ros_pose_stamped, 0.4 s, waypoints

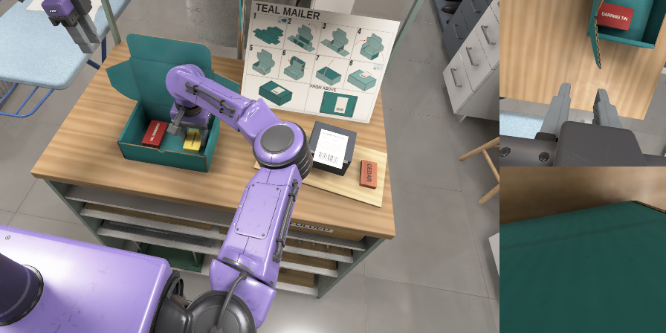R 567 -44 22, 0 0 -100, 3 -100 0, 47. L 621 213 252, 1 -18 -98, -100 -3 0, 30. Camera 13 -270 749, 56 6 -83, 18 -98 6
right_pose: {position: {x: 0.5666, y: -0.0442, z: 0.0222}, orientation: {x: 1.000, y: 0.016, z: -0.001, w: 0.002}}
right_gripper: {position: 0.0475}
left_pose: {position: {x: 0.6213, y: 0.2128, z: 0.2522}, orientation: {x: 0.715, y: -0.694, z: 0.065, w: 0.061}}
left_gripper: {position: 0.0305}

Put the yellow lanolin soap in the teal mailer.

right_pose: {position: {x: 0.5667, y: -0.0443, z: 0.0210}, orientation: {x: 1.000, y: 0.017, z: -0.002, w: 0.002}}
right_gripper: {position: 0.0575}
left_pose: {position: {x: 0.6212, y: 0.2126, z: 0.2522}, orientation: {x: 0.715, y: -0.694, z: 0.065, w: 0.061}}
